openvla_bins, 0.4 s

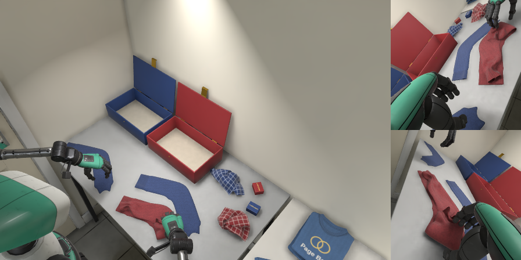R -109 405 1222, -8 51 86, -32 -83 46, 55, tips 15 12 124, 21 81 126, 4 82 125, -12 82 121, -27 84 109. L -412 201 1304, 1 68 74, -96 22 -18, 40, tips 15 -20 124, 21 -75 126, 4 -75 125, -12 -75 122, -28 -77 109. Base. Camera 1205, -1 -69 -73

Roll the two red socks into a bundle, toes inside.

127 132 135 131 127 129 145 128 128 128 128 128 128 128 128 128 128 128 128 128 128 128 128 128 128 128 128 128 107 128 128 128 128 128 128 128 128 128 128 128 128 128 128 128 128 128 128
